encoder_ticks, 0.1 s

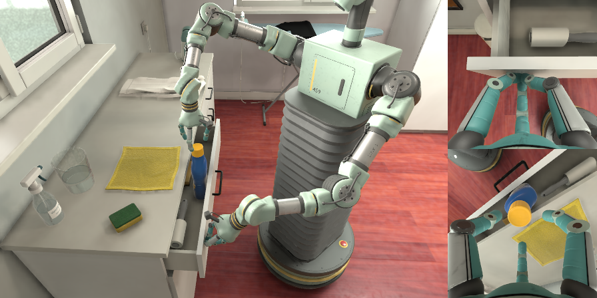R joints -60 146 34 96 -80 61 -141, 525 -275 1005, 1 2 -100, 96 -26 0, 77, tips 0 -47 146, 40 23 147, -40 23 147. L joints 46 9 -47 58 -150 59 -89, 679 21 816, 47 -43 -77, -29 -90 32, 0, tips 0 4 145, 4 -5 146, -5 -4 147. Torso joints 439. Camera 979 524 1724, -46 -61 -64, -79 61 -2
1366,3709,2438,3135,1142,2745,441,77,0,-47,146,40,23,147,-40,23,147,2575,2153,1515,2710,340,2717,1036,0,0,4,145,4,-5,146,-5,-4,147,439

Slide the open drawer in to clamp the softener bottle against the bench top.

1361,3716,2442,3116,1134,2769,653,77,0,-47,146,40,23,147,-41,23,147,2602,2116,1519,2637,355,2694,1013,61,0,-31,115,-37,22,95,37,22,93,438
